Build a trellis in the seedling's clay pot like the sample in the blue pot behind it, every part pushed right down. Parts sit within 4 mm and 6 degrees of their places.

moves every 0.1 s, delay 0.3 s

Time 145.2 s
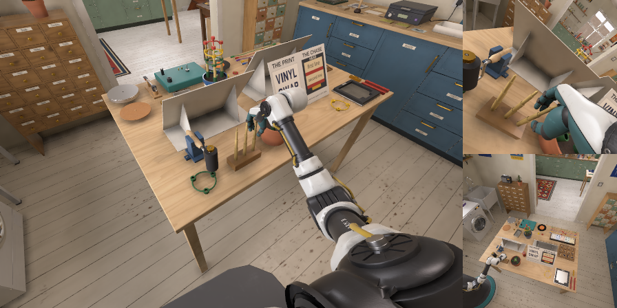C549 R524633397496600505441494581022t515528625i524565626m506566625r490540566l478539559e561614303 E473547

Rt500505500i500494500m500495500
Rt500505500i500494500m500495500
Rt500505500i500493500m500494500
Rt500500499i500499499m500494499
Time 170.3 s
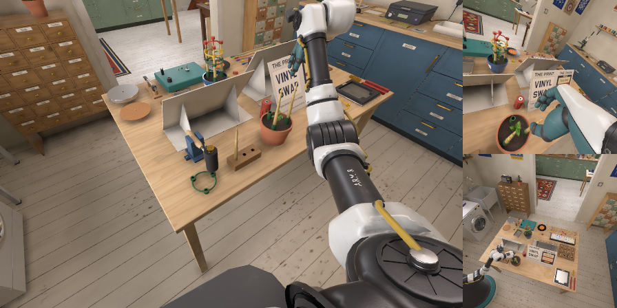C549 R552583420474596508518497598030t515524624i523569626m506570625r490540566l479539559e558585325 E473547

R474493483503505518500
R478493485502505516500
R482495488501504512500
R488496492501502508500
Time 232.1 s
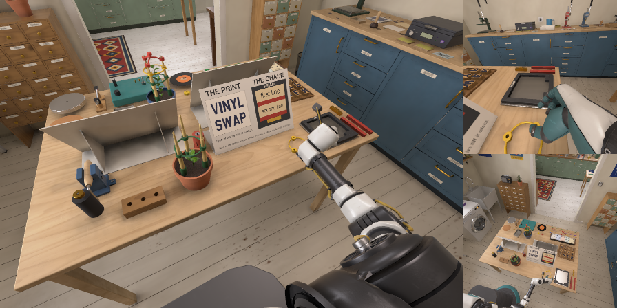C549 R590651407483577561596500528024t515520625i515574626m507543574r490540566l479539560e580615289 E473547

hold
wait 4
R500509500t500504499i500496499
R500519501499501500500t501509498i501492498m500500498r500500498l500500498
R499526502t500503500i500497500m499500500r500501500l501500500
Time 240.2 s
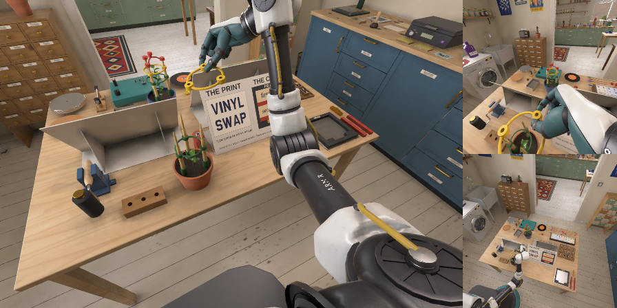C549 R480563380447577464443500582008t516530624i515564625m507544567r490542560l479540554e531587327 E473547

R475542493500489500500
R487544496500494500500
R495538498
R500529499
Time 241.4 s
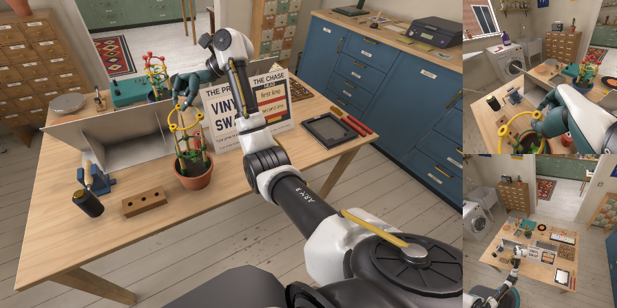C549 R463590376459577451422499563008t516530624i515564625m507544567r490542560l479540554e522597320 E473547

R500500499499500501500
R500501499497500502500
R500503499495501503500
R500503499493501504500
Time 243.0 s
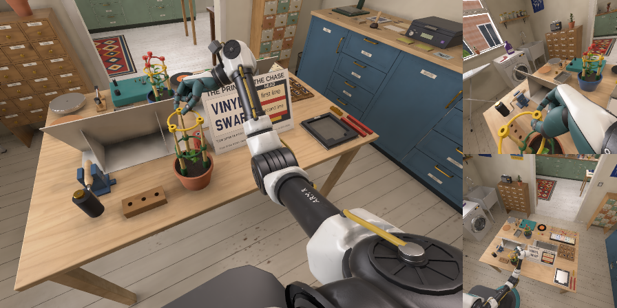C549 R463594376451564440423502564008t516530624i515564625m507544567r490542560l479540554e527598320 E473547

R499508498
R500508498
hold
hold
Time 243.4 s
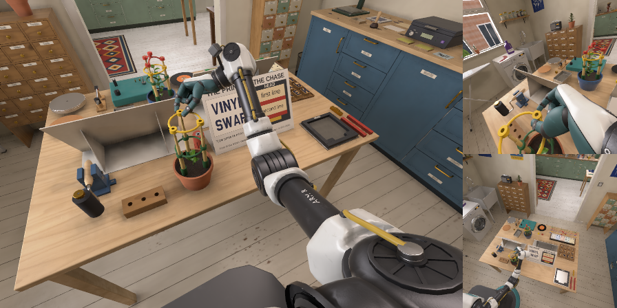C549 R463597376451564440423502564008t516530624i515564625m507544567r490542560l479540554e527599319 E473547

hold
hold
hold
hold
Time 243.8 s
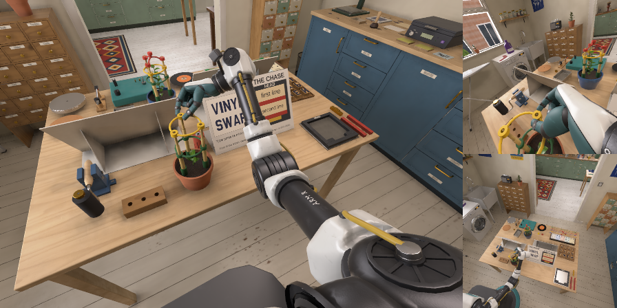C549 R463599376451564440423502564008t516530624i515564625m507544567r490542560l479540554e527600319 E473547

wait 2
R499499499500500501500
R499500499
R499501499
R499501499
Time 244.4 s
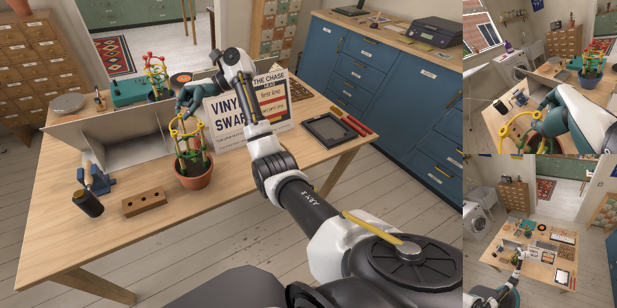C549 R463599376451563440423501564008t516530624i515564625m507544567r490542560l479540554e527600319 E473547

R499503498
R500504498
R500504498
R500503499
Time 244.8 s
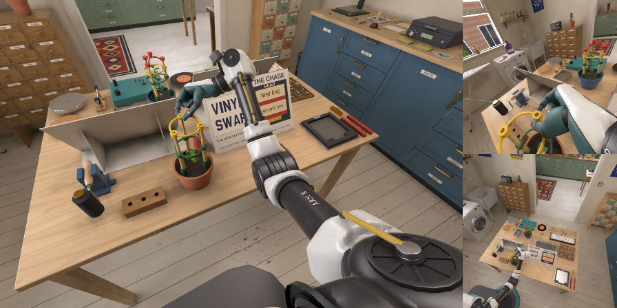C549 R463600376451563440423501564008t516530624i515564625m507544567r490542560l479540554e527600319 E473547

R499502499
hold
hold
R500498498
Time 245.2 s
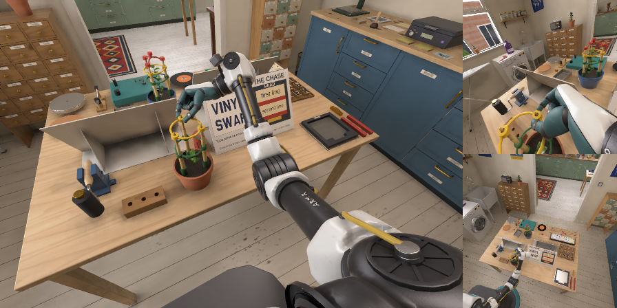C549 R463602376451563440423501564008t516530624i515564625m507544567r490542560l479540554e527601318 E473547

hold
hold
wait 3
R499504498
R500511498
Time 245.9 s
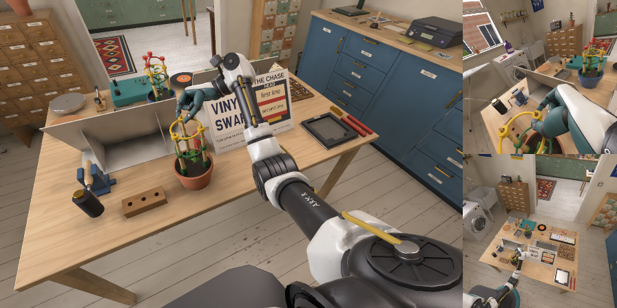C549 R463602376451563440423501564008t516530624i515564625m507544567r490542560l479540554e527601318 E473547

R500515498
R500514499
R499512498
R499509498
R499504498
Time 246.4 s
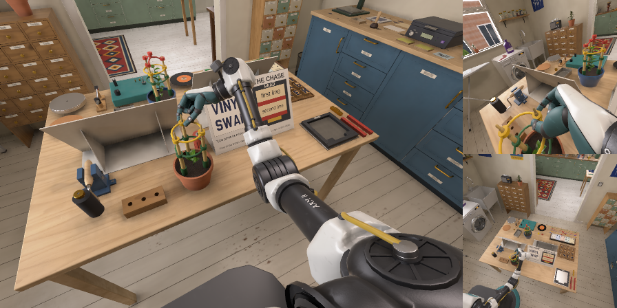C549 R463607376451563440423501564008t516530624i515564625m507544567r490542560l479540554e528603317 E473547

hold
hold
hold
hold
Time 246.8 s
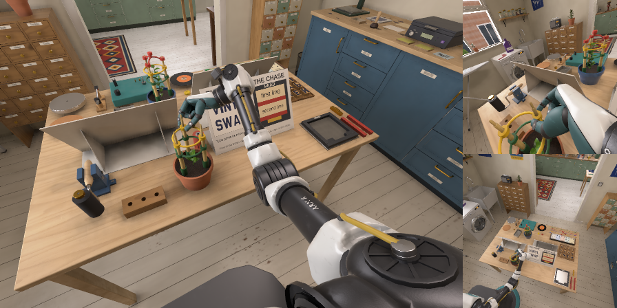C549 R463610376451563440423501564008t516530624i515564625m507544567r490542560l479540554e528604316 E473547

hold
Rt499503500i500498500
Rt499500500i500499500
R500497499t500498500i500502500
Rt500496500i500504500
Rt500490500i500509500m500500502r500499502l500500501
R499498498t500492500i500507500m500499503r500500502l500500502
Rt499495500m500498504r500500502
Rm500500504r500500502l500500502
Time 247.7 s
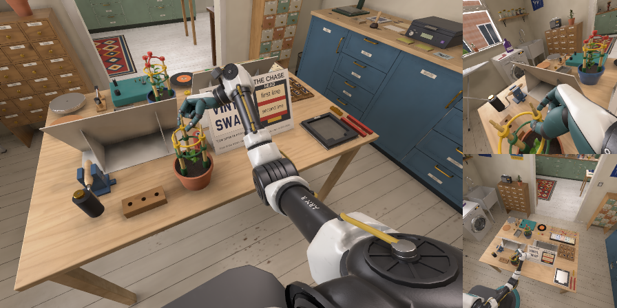C549 R463610376451563440423501564016t516525625i515569625m507544568r490541560l478540554e528604317 E473547

hold
Rm499501502r500500502l500500502
R500494498r500500502
R500487498
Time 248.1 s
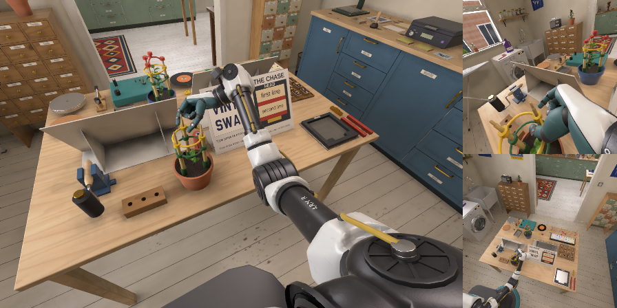C549 R463610376451563440423501564023t515520625i515573625m507544573r490541563l478540557e528604317 E473547

R500478499m500500501r500499501l501500501
R499471499
R499467499r500499501l500499501
R499466498l500499501
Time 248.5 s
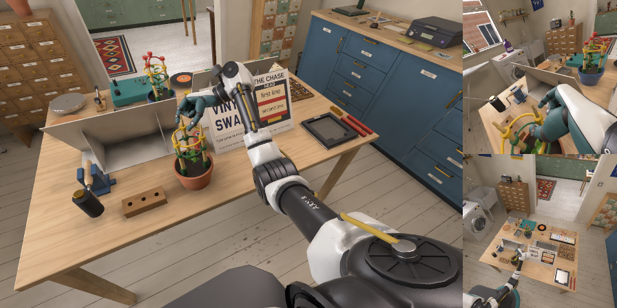C549 R463606376451563440423501564023t515520625i515573625m506544574r490541565l478540558e527603317 E473547

R503466500500502499500
R510464503501505499500
R521469508501510498500
R532481512501515497500
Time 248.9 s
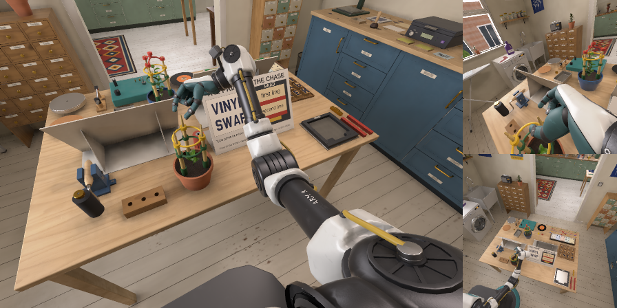C549 R463593376450563440424501565023t515520625i515573625m506544574r490540566l479539560e527598320 E473547

R539493515501518497500
R541498516501519497500
R541499516501519496500
R540498516501519496500
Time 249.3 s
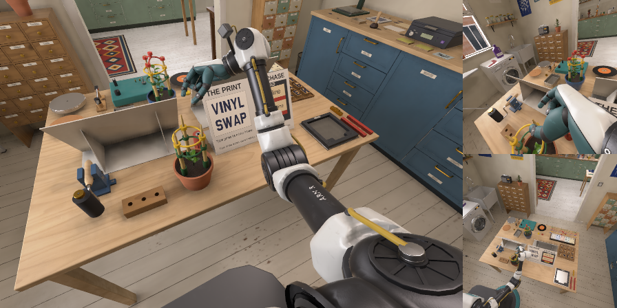C549 R474585382443566451437502578023t515520625i515573625m506544574r490540566l479539560e536598321 E473547

R539498516502519496500
R540499516502519496500
R540499515501519496500
R540499515501519497500
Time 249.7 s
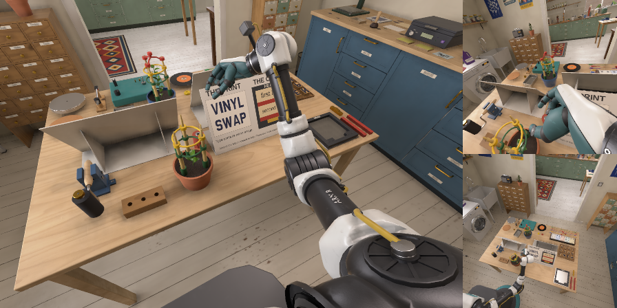C549 R490586390435570469460504592023t515520625i515573625m506544574r490540566l479539560e549600319 E473547

R539498516502519497500
R539499516502519496500
R539498516501519496500
R538499515501519496500
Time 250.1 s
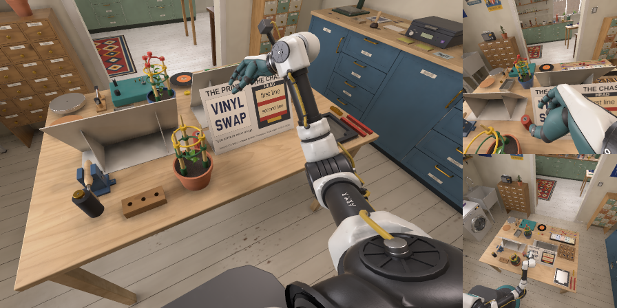C549 R506586398433573488486503599023t515520625i515573625m506544574r490540566l479539560e561600317 E473547

R537498516501519496500
R537499515502519496500
R532498513501516497500
R524498509501512497500
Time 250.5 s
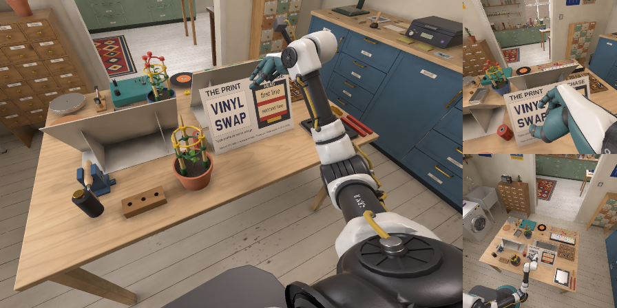C549 R522586405436577507513502599023t515520625i515573625m506544574r490540566l479539560e568598315 E473547

R514498505501508498500
hold
hold
R499498499
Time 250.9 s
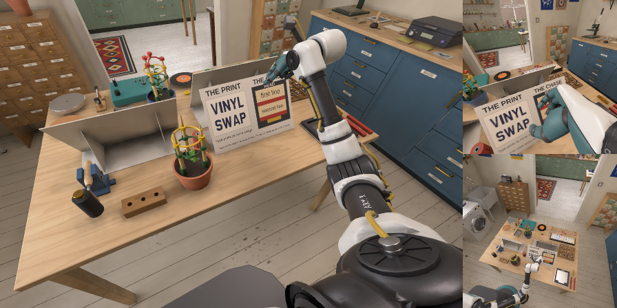C549 R533586410441579519530500595023t515520625i515573625m506544574r490540566l479539560e570598314 E473547

hold
hold
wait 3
R498497498
hold
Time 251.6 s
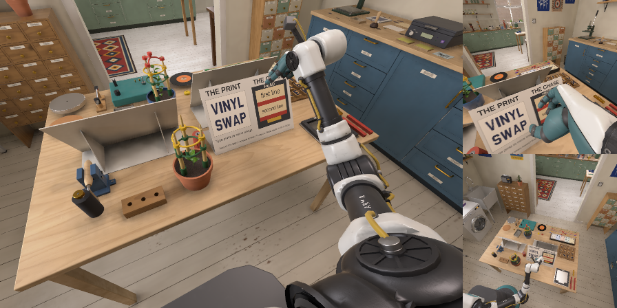C549 R533586411442579520531499595023t515520625i515573625m506544574r490540566l479539560e570598314 E473547

hold
R500498498
hold
hold
B500499500
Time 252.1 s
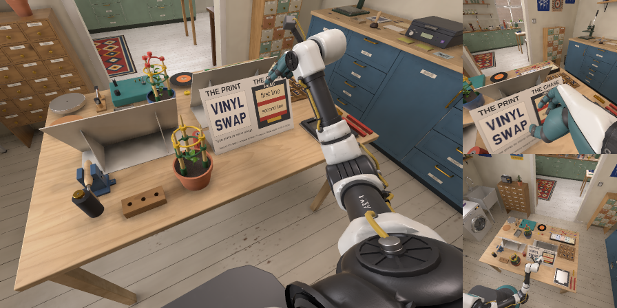C549 R533586411442579520531499595023t515520625i515573625m506544574r490540566l479539560e570598314 E473547

B500497500
B500494501
B499492501
B499490501
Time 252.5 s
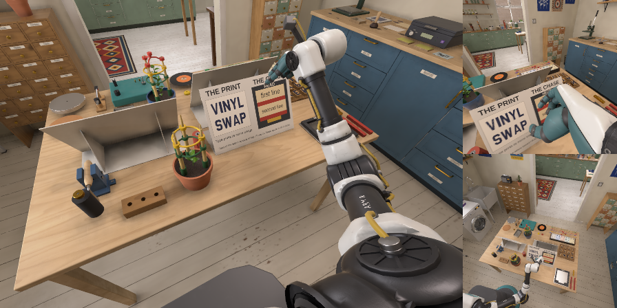C549 R533586411442579520531499595023t515520625i515573625m506544574r490540566l479539560e570598314 E473547

B499487502
B499485502
B499483502
B499480502
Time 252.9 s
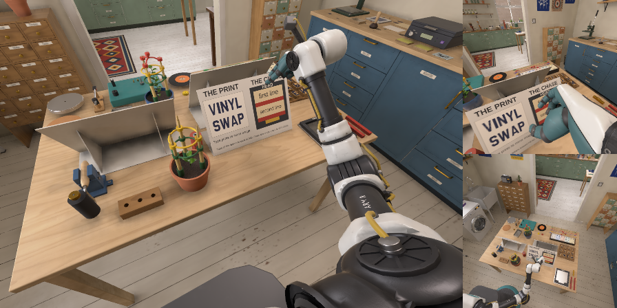C549 R534586411442579520531499595023t515520625i515573625m506544574r490540566l479539560e570598314 E473547

B499478503
B499476503
B499474503
B498472503
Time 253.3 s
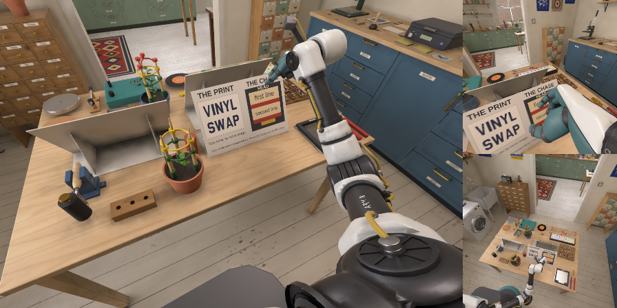C549 R534586411442579520531499595023t515520625i515573625m506544574r490540566l479539560e570598314 E473547

B498470504
B498468504
B499466504
B498464505
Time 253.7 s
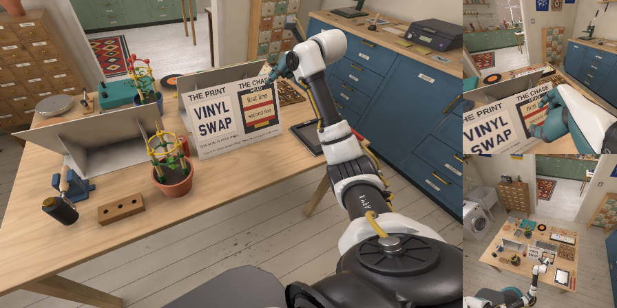C549 R534586411442579520531499595023t515520625i515573625m506544574r490540566l479539560e570598314 E473547

B498463505
B498461505
B498459505
B498457505
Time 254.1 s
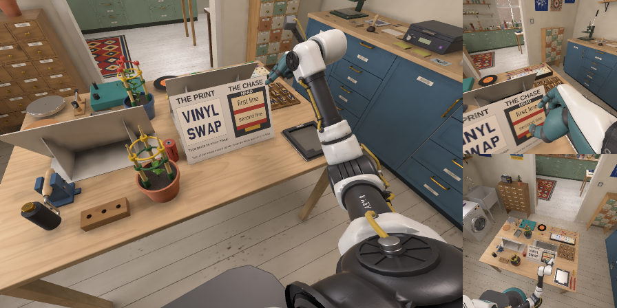C549 R534586411442579519531500595023t515520625i515573625m506544574r490540566l479539560e570598314 E473547

B498456505
B497455506
B497453506
B498452506
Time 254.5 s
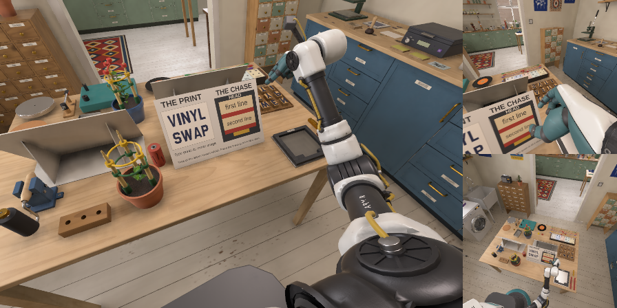C549 R534586411442579520531500595023t515520625i515573625m506544574r490540566l479539560e570598314 E473547

B498450506
B497449506
B497449506
B497448507
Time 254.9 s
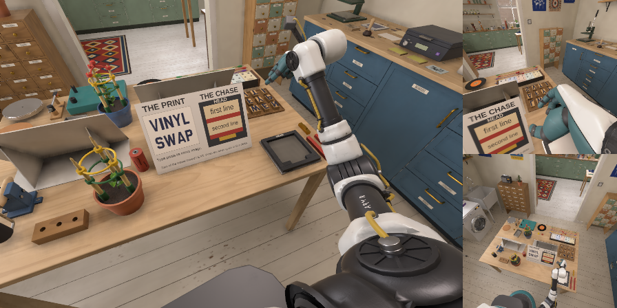C549 R533586411442579520531499595023t515520625i515573625m506544574r490540566l479539560e570598314 E473547

R499498498 B497447507
B497445507
B498446506
B498446506
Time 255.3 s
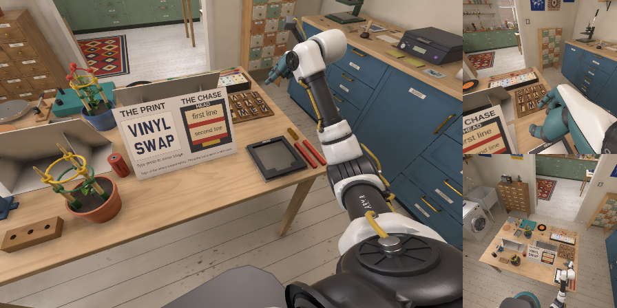C549 R533586411442579520531499595023t515520625i515573625m506544574r490540566l479539560e570598314 E473547

B497445507
B497444508
B497444507
B497444507
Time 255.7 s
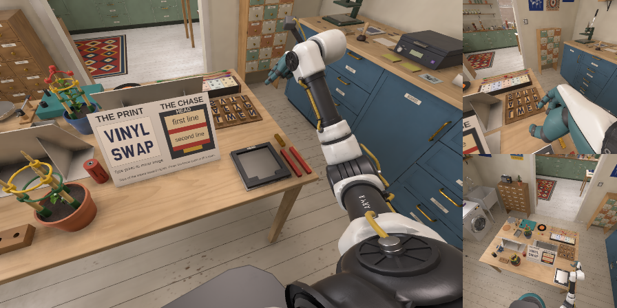C549 R533586411442579520531499595023t515520625i515573625m506544574r490540566l479539560e570598314 E473547

B497444507
B497443507
B497444507
B497445507
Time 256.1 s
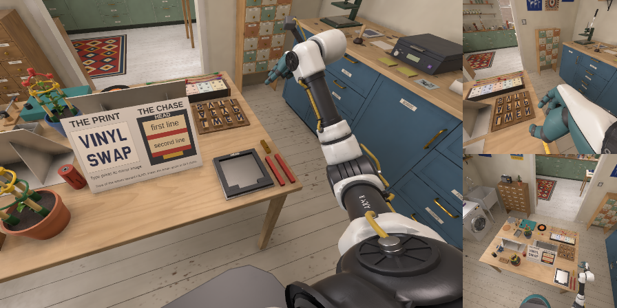C549 R533586411442579520531499595023t515520625i515573625m506544574r490540566l479539560e570598314 E473547

B497446506
B497444507
B498446507
B498447507
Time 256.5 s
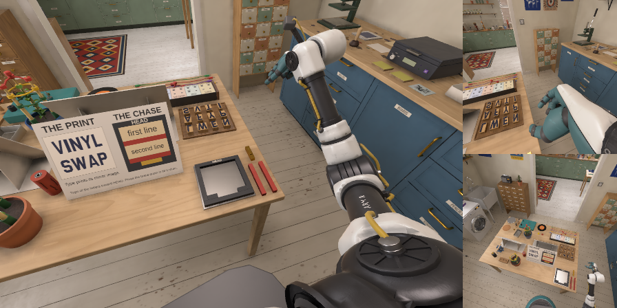C549 R533586411442579520531499595023t515520625i515573625m506544574r490540566l479539560e570598314 E473547

B497448506
B497448506
B497449506
B497451506
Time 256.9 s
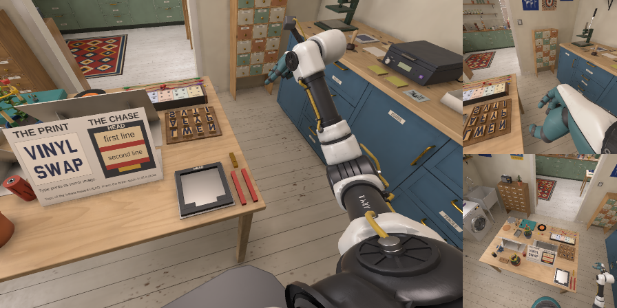C549 R533586411442579519531500595023t515520625i515573625m506544574r490540566l479539560e569598314 E473547

B497452506
B498453506
B498453506
B498455506
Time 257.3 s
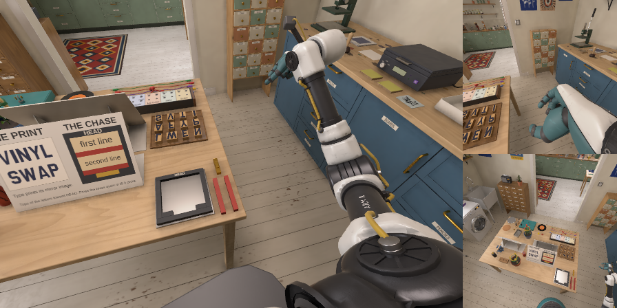C549 R533586411442579520531500595023t515520625i515573625m506544574r490540566l479539560e569598314 E473547

B498456505
B498458505
B498460505
B498462505
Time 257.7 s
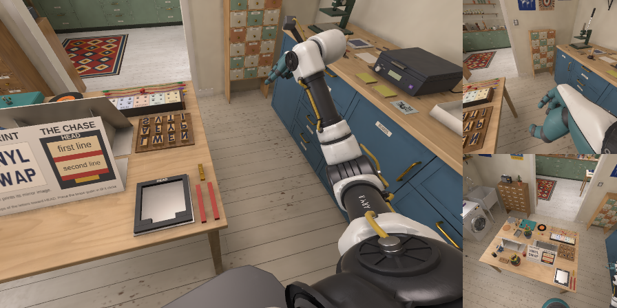C549 R533586411442579519531500595023t515520625i515573625m506544574r490540566l479539560e569598314 E473547

B498464505
B498465504
B498467504
B498469504
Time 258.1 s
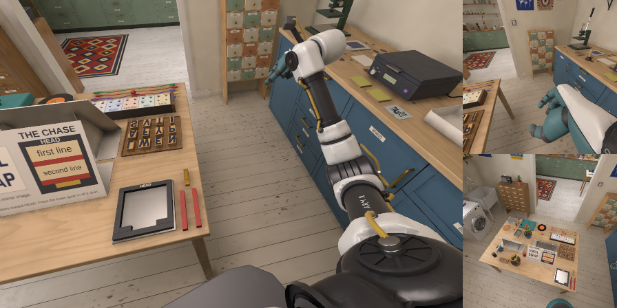C549 R533586410442579520531499595023t515520625i515573625m506544574r490540566l479539560e569598314 E473547

B498471504
B499473503
B499476503
B499477503
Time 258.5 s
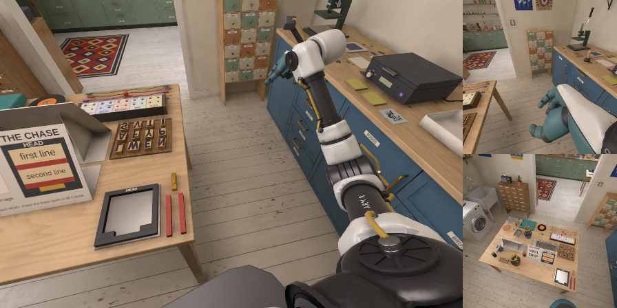C549 R533586411442579520531499595023t515520625i515573625m506544574r490540566l479539560e569598314 E473547

B499479503
B499481502
B499484502
B499486501
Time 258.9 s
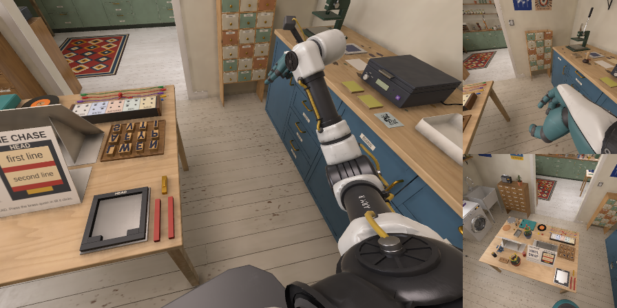C549 R533586411442579520531499595023t515520625i515573625m506544574r490540566l479539560e569598314 E473547

B499489501
B499491501
B500494501
B500496501
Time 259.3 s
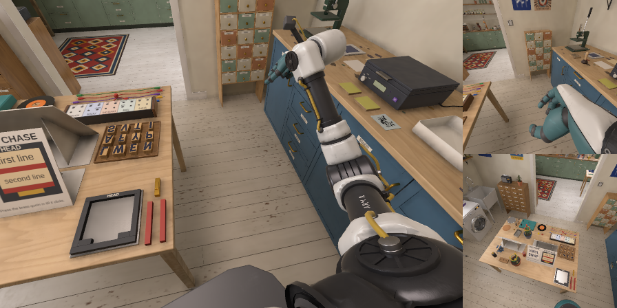C549 R533586410442579520531500595023t515520625i515573625m506544574r490540566l479539560e569598314 E473547

hold
B500497502
B502494504
B504490509
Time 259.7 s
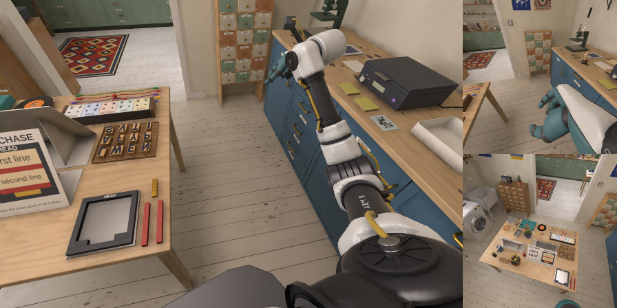C549 R533586410442579519531500595023t515520625i515573625m506544574r490540566l479539560e569598314 E473547

B507485513
B508480518
B510475522
B512471526
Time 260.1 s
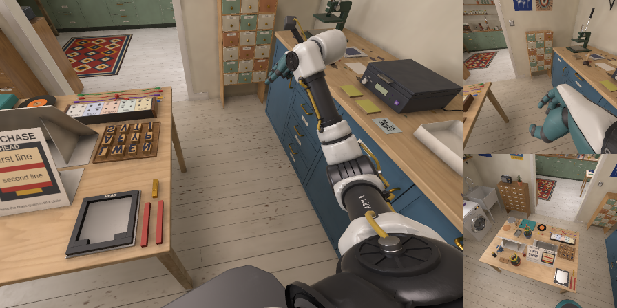C549 R534586411442579520531499595023t515520625i515573625m506544574r490540566l479539560e570598315 E473547

B514466529
B516462532
B518458536
B519455540
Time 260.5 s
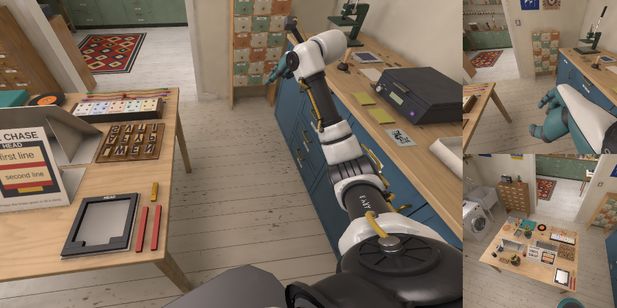C549 R534586411442579520531499595023t515520625i515573625m506544574r490540566l479539560e570598315 E473547

B520452543
B522448546
B524445549
B526442551
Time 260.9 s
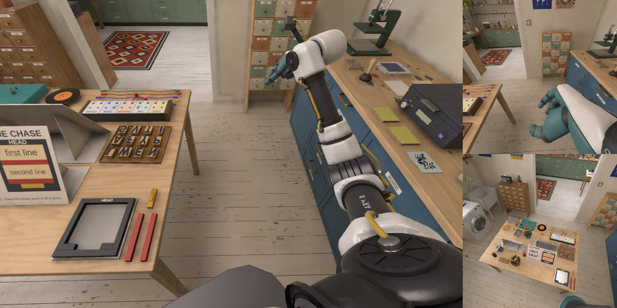C549 R534586411442579520531500595023t515520625i515573625m506544574r490540566l479539560e570598314 E473547

B527439553
B528437555
B529436557
B529435558
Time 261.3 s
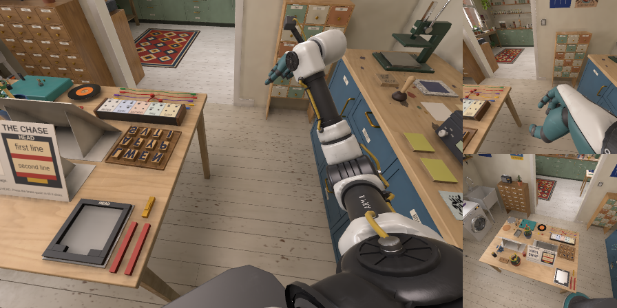C549 R533586411442579520531499595023t515520625i515573625m506544574r490540566l479539560e570598315 E473547

B530432560
B530432560
B531432561
B532431562
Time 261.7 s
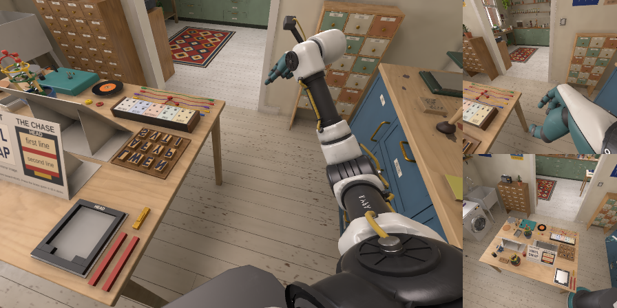C549 R533586411442579520531499595023t515520625i515573625m506544574r490540566l479539560e569598315 E473547

B532431562
B531430562
B531430561
B531431561
